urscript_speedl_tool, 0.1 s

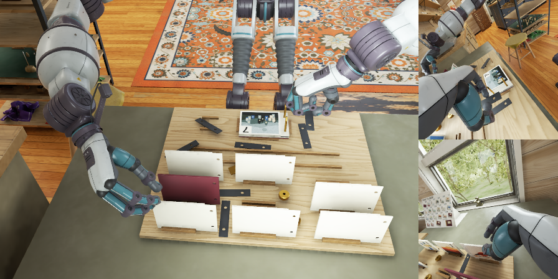R -154 629 490, 76 64 -8, -11 1 -99, 16, tips 21 40 153, 30 76 154, 6 76 154. L 228 682 773, 1 100 0, 100 -1 -7, 6, tips 24 -39 134, 27 -74 135, 9 -56 79. Base. Camera 772, -4 70 71, 100 5 0

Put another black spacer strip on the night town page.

speedl(in_tool([0.000, 0.000, 0.000, 0.00, 0.00, 0.00]), a=5) # right
rq_move(221) # right
set_thumb([0.000, 0.000, 0.000]) # right
set_index([0.000, 0.000, 0.000]) # right
set_middle([0.000, 0.000, 0.000]) # right
speedl(in_tool([0.119, -0.145, 0.003, -0.01, 0.03, -0.05]), a=5) # left
rq_move(255) # left
set_thumb([0.000, 0.000, 0.000]) # left
set_index([0.000, 0.000, 0.000]) # left
set_middle([0.000, 0.000, 0.000]) # left
set_base([0.000, 0.000, 0.00])
